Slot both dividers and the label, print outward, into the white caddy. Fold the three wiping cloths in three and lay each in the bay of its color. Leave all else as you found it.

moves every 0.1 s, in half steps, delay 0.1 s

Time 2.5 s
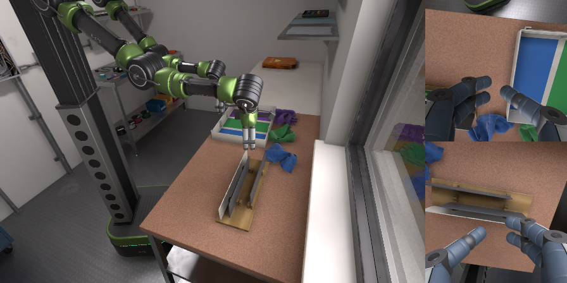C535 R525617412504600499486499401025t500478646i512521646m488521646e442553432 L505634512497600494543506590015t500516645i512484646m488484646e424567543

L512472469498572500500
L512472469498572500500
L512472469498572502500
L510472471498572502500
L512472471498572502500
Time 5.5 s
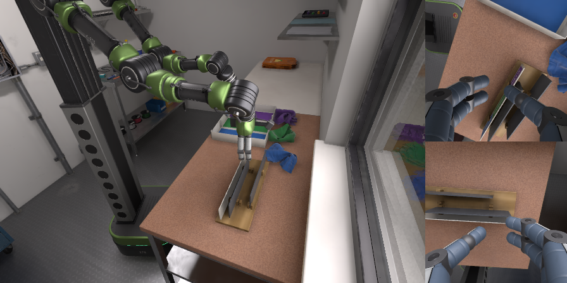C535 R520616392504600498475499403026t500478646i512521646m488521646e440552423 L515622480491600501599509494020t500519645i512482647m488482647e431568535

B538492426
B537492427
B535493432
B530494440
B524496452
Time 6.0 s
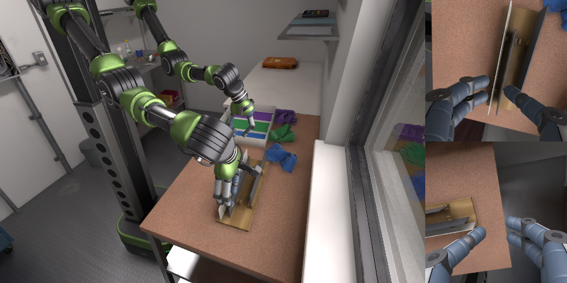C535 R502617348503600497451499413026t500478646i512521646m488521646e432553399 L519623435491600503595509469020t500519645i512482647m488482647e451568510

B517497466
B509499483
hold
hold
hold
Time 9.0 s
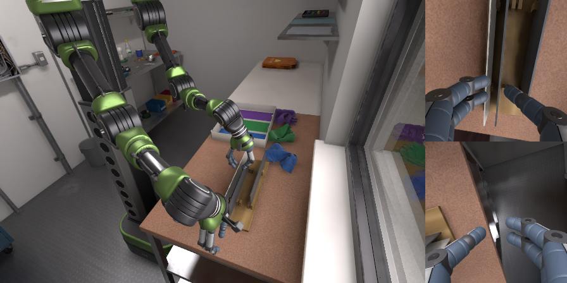C535 R493645336503600497444499417026t500478646i512521646m488521646e427578391 L517651421492600504592509461020t500519645i512482647m488482647e458594499

R496548504e504544496 L498550504e502548498
R498546502e504544496 L498546504e502548498
R498540504e504546496 L498542504e504548496
R498530504e504542498 L498530502e504542496
L498516502
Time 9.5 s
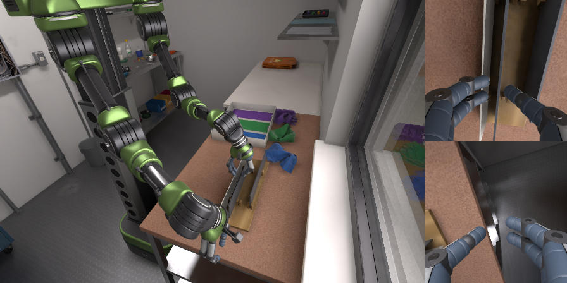C535 R493656336503600497444499417026t500478646i512521646m488521646e427590391 L517662421492600504592509461020t500519645i512482647m488482647e458605499

hold
hold
hold
hold
hold
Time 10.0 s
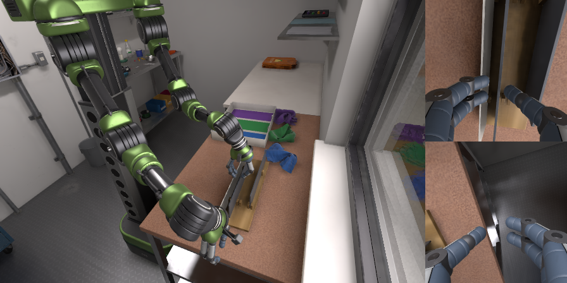C535 R493657336503600497444499417026t500478646i512521646m488521646e427594391 L517663421492600504592509461020t500519645i512482647m488482647e458609499

L502506506
L507516510500498500500
L507532512
L507542510500496500500
L502540506
L500532504
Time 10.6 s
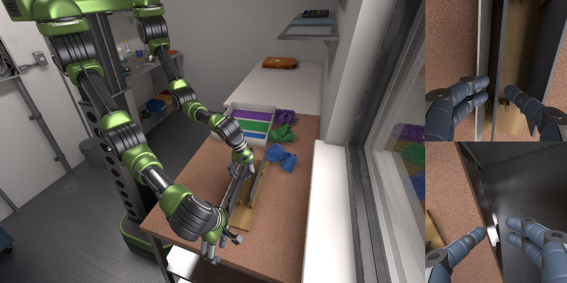C535 R493657336503600497444499417026t500478646i512521646m488521646e427594391 L518668422491600504592510462020t500519645i512482647m488482647e458609499

L498518502
hold
hold
Lt500496500i500505500m500505500
Lt500495500
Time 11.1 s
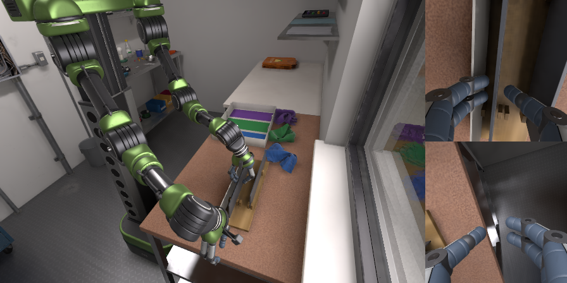C535 R493657336503600497444499417026t500478646i512521646m488521646e427594391 L519672422491600504592509463020t500519645i512482647m488482647e458608499

Lt500495500i500506500m500506500
Lt500495500i500506500m500506500
Lt500495500i500506500m500506500
Lt500495500i500506500m500506500
L500498504t500495500i500506500m500506500
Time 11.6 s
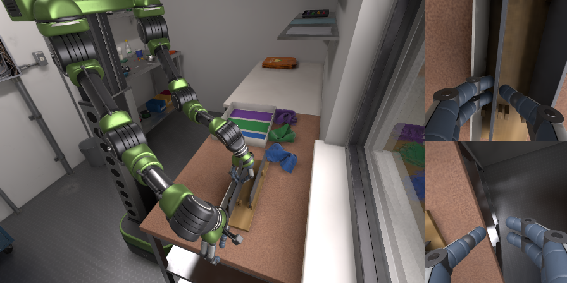C535 R493657336503600497444499417026t500478646i512521646m488521646e427594391 L519672422491600504592509463004t500512646i512490647m488490647e458608499

Lt500494498i500505498m500505498
Lt500482490i500514492m500514492
Lt500472482i500522487m500522487
Lt500470479i500524485m500524485
L498492502t500471481i500525486m500525486
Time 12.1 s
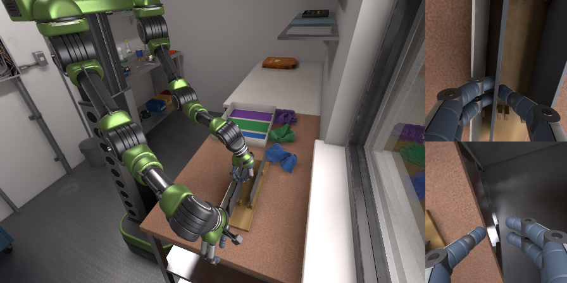C535 R493657336503600497444499417026t500478646i512521646m488521646e427594391 L519672423491600504592510463000t500508645i512493646m488493646e458608499

L498482502
L498464502
L498444504
L500422506
L501410510498498500500
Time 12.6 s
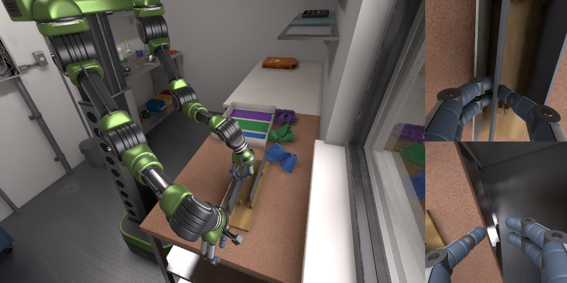C535 R493657336503600497444499417026t500478646i512521646m488521646e427594391 L519668423491600504592509463000t500508644i512493646m488493646e458609499

L504412528500494500500
L507424550500486500500
L513448579502478500500
L519468603500470502500
L522486621502464502500
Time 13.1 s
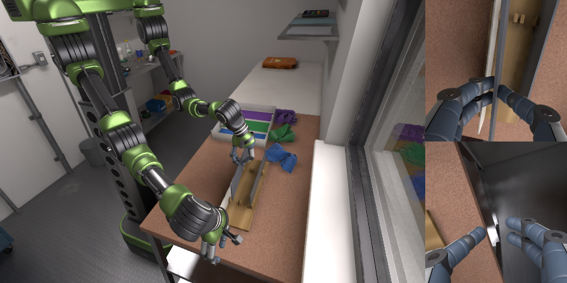C535 R493657336503600497444499417026t500478646i512521646m488521646e427594391 L520651429492600503595509469000t500508644i512493646m488493646e458611502

L524494631502462500500
L525498635502462500500
R498498502 L525498635502460500500
L525498635502460500500
L525498633502460500500
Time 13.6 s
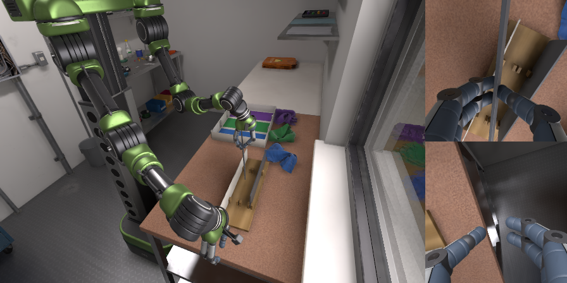C535 R493657337503600497444499417026t500478646i512521646m488521646e427594391 L525649456491600501599509496000t500508644i512493646m488493646e456619516

L525500635502462500500
L525500635502462502500
L525500635502462502500
L525498635502460500500
L525498635502460500500
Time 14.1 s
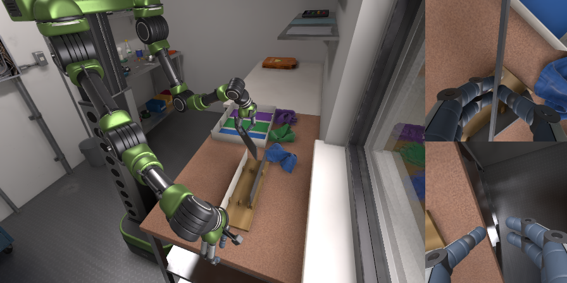C535 R493657336503600497444499417026t500478646i512521646m488521646e427593391 L530649482490600499597510523000t500508644i512493646m488493646e454624528

L525498635502460500500
L525498635502462500500
L525500633502462500500
L525500635502460500500
L525500633502460502500
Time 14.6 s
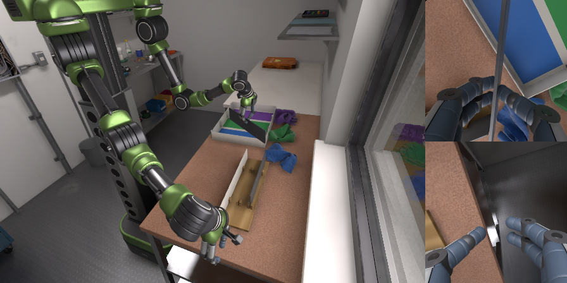C535 R493657336503600497444499417026t500478646i512521646m488521646e427593390 L537649514491600496584510553000t500508644i512493646m488493646e453626538

L525498635502460502500t500473482i500526485m500526485
L525498633502462500500
L525498635502462500500
L525500635502462500500
L525500635502460500500
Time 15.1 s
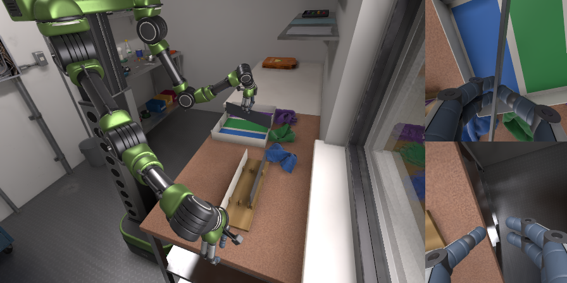C535 R493657337503600497444499417026t500478646i512521646m488521646e427593391 L542650542491599494565510575000t500508644i512493646m488493646e457625545

L524500631502460500500
L522502625500464500500
L520508617500470500500
L517518603500478500500
L516524589502486500500
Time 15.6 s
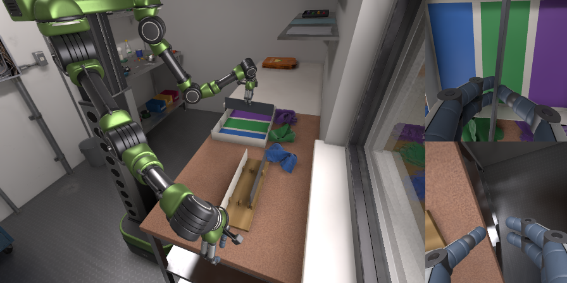C535 R493657337503600497444499417026t500478646i512521646m488521646e427593391 L548650570493599492542510590000t500508644i512493646m488493646e463623553

L513528571
L510528556
L504522538
L502516526
hold
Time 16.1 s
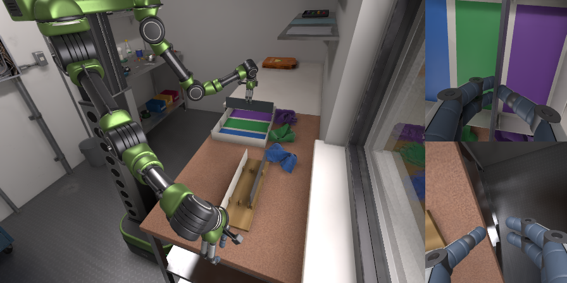C535 R493657337503600497444499417026t500478646i512521646m488521646e427593391 L551656584493599492536510593000t500508644i512493646m488493646e466621558

hold
hold
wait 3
L500498498
hold
hold
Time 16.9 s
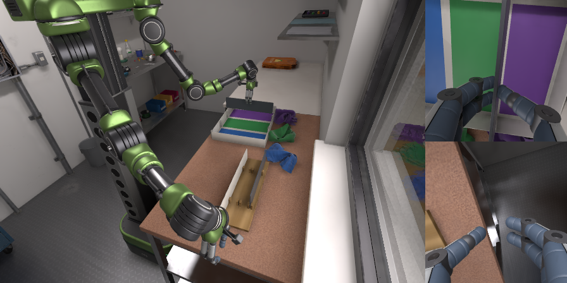C535 R493657337503600497444499417026t500478646i512521646m488521646e427593391 L551658587493599492536510593000t500508644i512493646m488493646e466621558

Lt500473484
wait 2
L498502502498500502500
L498506502496500502500
L500514502494498504500
L500520500494498502500
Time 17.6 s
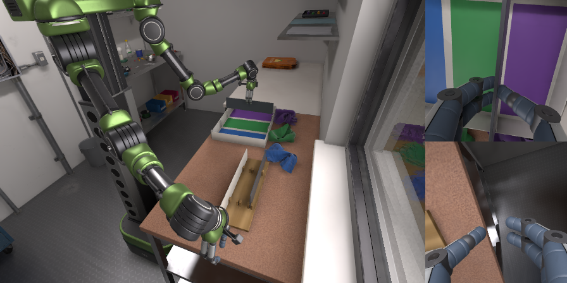C535 R493657337503600497444499417026t500478646i512521646m488521646e427593391 L551658586492599492536511593000t500508644i512493646m488493646e467621559

L502520500496500502500
L504516500
L504510500
L504506498
L500508500500500498500
